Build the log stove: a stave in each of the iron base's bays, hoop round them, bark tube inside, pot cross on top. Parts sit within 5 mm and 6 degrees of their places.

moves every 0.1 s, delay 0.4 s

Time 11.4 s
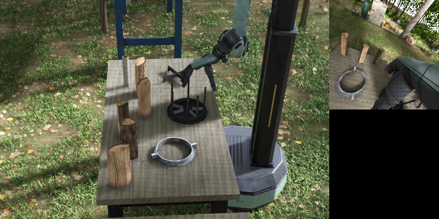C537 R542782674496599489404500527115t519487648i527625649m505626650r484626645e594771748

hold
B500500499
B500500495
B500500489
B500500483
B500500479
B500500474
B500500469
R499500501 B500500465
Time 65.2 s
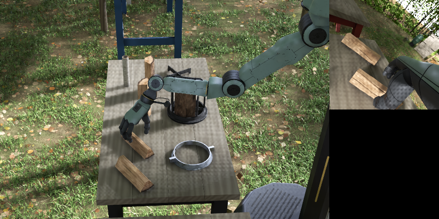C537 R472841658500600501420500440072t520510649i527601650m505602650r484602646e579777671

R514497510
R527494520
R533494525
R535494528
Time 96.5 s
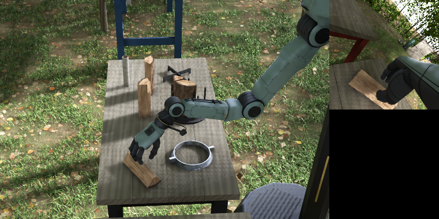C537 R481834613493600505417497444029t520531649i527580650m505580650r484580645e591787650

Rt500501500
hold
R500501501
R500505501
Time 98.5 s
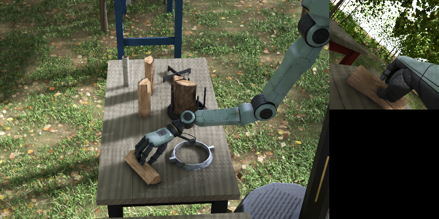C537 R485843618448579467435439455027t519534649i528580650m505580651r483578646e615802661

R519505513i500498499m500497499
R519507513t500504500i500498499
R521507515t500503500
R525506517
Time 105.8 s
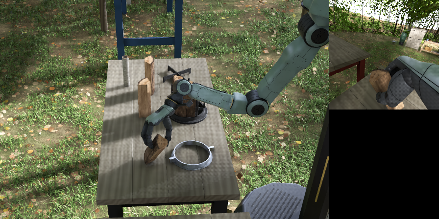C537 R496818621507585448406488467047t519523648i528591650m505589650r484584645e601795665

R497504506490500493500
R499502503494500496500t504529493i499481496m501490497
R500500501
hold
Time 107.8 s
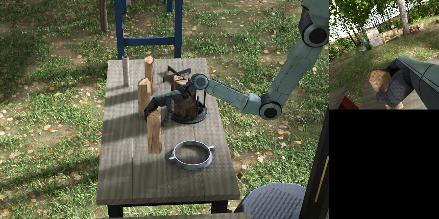C537 R495804640461555426411499546047t519523648i527591650m505589650r484584645e627806665

R502501511501522500500
R501501511501522500500
R501501511500523500500
R501501512500525500500
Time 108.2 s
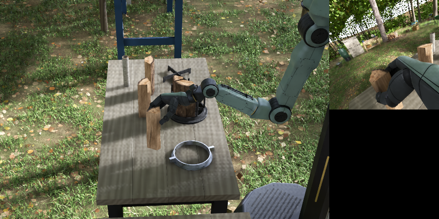C537 R495804647438555444432499574047t519523648i527591650m505589650r484584645e633808662

R501502514501527499500
R500502514501529499500
R500502514501529500500
R500502513501529499500
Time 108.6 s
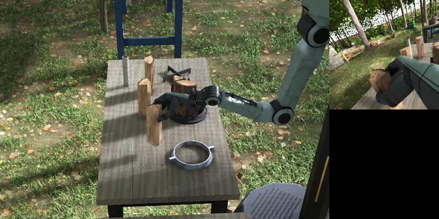C537 R496804653423555468462499592047t519523648i527591650m505589650r484584645e632807659

R499503513500529499500
R498504514500530499500
R498506514501529499500
R498512513501526499500
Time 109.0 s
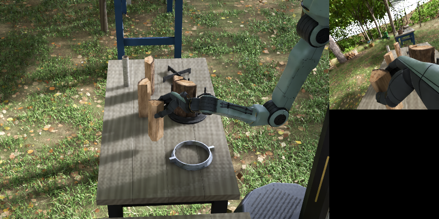C537 R496805661416555504504499600047t519523648i527591650m505589650r484584645e621804652

R499521511500521498500
R500523507500513498500
R501520502
R501512500
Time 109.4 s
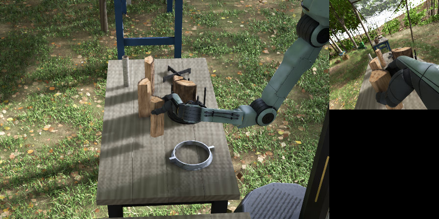C537 R496808669426554539546499589047t519523648i527591650m505589650r484584645e604795645

hold
R500501499
hold
Rt502526494i500483496m501491497r500498500
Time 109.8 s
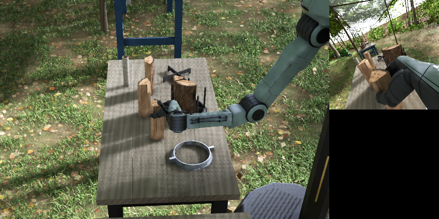C537 R496817672434555551560498580047t519523648i527591650m505589650r484584645e598791644

Rt501512498i500492499m500496499r500499500
Rt499500500i499500500m499500500r500501500
Rt499500500i499501500m500501500
Rt499500500m500501500r500502500
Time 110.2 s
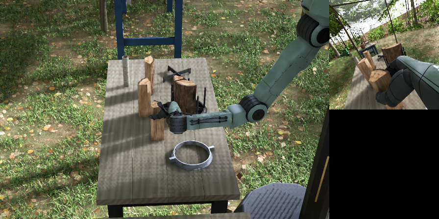C537 R496817672434556551560498580047t520523648i527591650m505589650r484583645e598791644

Rt499500500i500501500m500501500
Rt499499500i500502500m500502500r500503500
Rt500494500i500506500m500506500r500507500
Rt500490500i500508500m500509500r500513500
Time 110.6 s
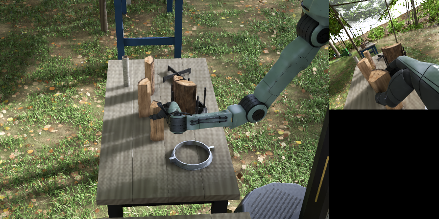C537 R496818672434556551560498580051t520521649i527592650m505590650r484584645e598791644

Rt500490500i500509500m500510500r500514500
Rt500494500i500505500r500511500
Ri500501500
Rr500502500
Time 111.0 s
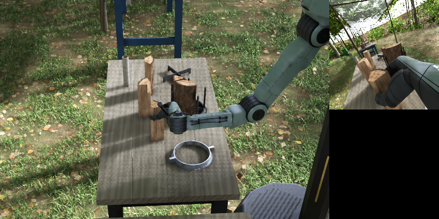C537 R496818672434556551560498580061t519516649i527597650m505596650r484592645e598791644

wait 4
R501493500
R503483499
R505471497
R506462496
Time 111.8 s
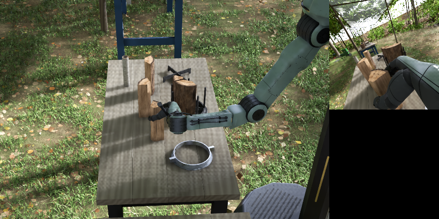C537 R496818672434556551560498580072t519510649i527601650m505602650r484602645e598791644

R506457495
R506455495
R505455496
R503458498
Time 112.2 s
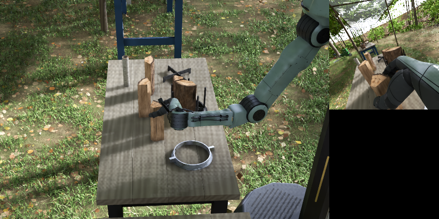C537 R497808671434556550560498580072t519510649i527601650m505602650r484602645e599792644

R501467499
R500477500
R500488500
R500496500
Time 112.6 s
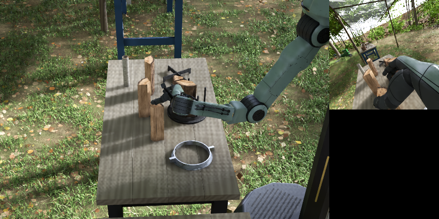C537 R500788669434556550560498580072t519510649i527601650m505602650r484602645e596789642

hold
hold
hold
B501500497
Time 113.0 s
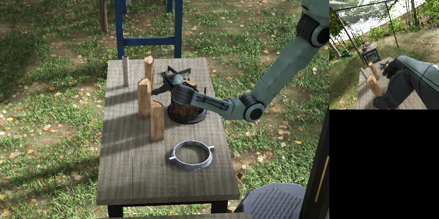C537 R500780669434556550560498580072t519510649i527601650m505602650r484602645e594788641

B503500491
B506500485
B508500481
B510500476
R500500502 B512500471
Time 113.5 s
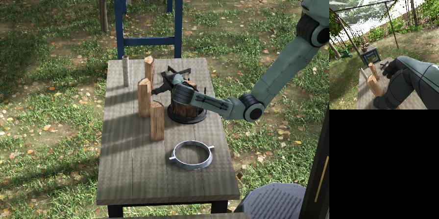C537 R500779670435556551561498579072t519510649i527601650m505602650r484602645e594788642

B513500466
B515499462
B517499457
B519499454
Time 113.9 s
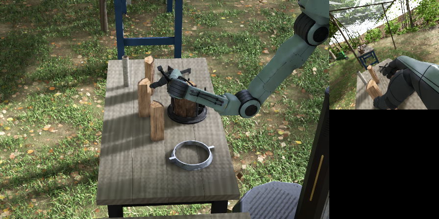C537 R498779686439556556566498575072t519510649i527601650m505602650r484602645e590788650

B520499451
B522499447
B523499443
B524499440
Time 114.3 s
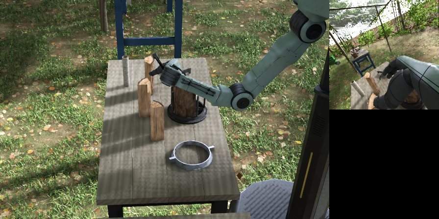C537 R498780713446556563576498566072t519510649i527601650m505602650r484602645e585788665

R501500501 B525498438
R501500501 B526498436
B526498436
B526498435
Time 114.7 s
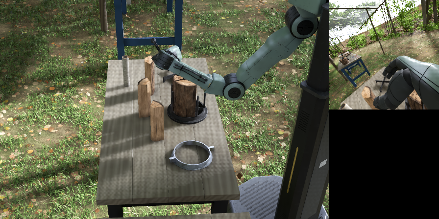C537 R504780748458556572586498551072t519510649i527601650m505602650r484602645e580788687

B527498433
B528498432
B528498432
B527498432
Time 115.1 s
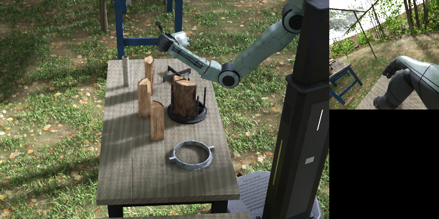C537 R518780788474556579595498533072t519510649i527601650m505602650r484602645e581788712

B527498433
B527498434
B526498436
B525498438
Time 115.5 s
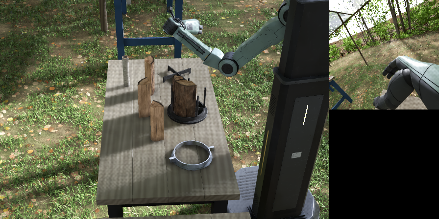C537 R542780826491556583599498512072t519510649i527601650m505602650r484602645e586788738

B525498440
B524498442
B522498445
B520498449
